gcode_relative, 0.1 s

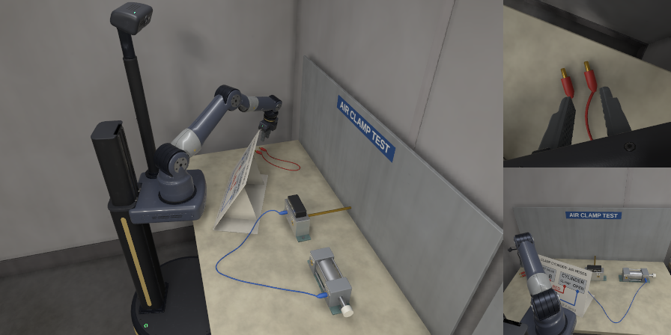R 483 478 95, -18 16 -97, 67 75 0, 31. Base. Camera 329 -1244 1119, 4 82 -58, 100 -6 -3

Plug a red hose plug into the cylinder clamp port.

G91 G1 X-0.3 Y0.4 Z-0.6 A-0.4 B0.1 C0.2 S31.5
